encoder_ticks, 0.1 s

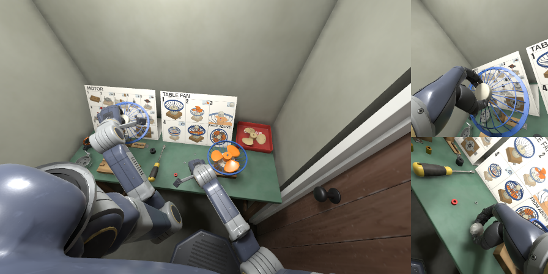R joints -65 20 18 72 -14 -55 13, 397 169 34, 0 0 -100, 80 60 0, 26, tips 15 26 124, 24 67 125, 6 68 125, -10 40 63, -21 39 56. L joints -17 16 64 119 -4 -57 -8, 437 499 290, 42 34 -84, -57 -62 -54, 38, tips 15 -20 124, 23 -73 125, 6 -71 126, -10 -43 56, -22 -42 51. Torso joints 705. Base. Camera 106 24 740, 60 18 -78, 29 -96 0
1314,2271,2251,2872,1894,1424,2194,26,15,26,124,24,67,125,6,68,125,-10,40,63,-21,39,56,1850,2229,2773,3406,2008,1405,1956,38,15,-20,124,23,-73,125,6,-71,126,-10,-43,56,-22,-42,51,705,0,0,2048

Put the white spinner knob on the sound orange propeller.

1340,2282,2240,2938,1961,1353,2080,12,16,43,120,23,58,123,6,61,122,-10,40,60,-20,40,55,1850,2229,2773,3406,2008,1405,1957,22,19,-63,107,21,-50,118,6,-52,119,-10,-43,56,-21,-42,51,705,0,0,2048
